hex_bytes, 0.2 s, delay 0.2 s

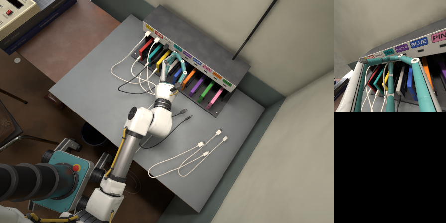R 87 690 452, 22 7 97, 52 83 -17, 3, tips 0 -5 199, 6 1 198, -9 7 199. Base. Camera 841, 8 95 31, 100 -8 0

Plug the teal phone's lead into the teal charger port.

8027FC8128097F17E6EEE800800800800800800800800800800800800
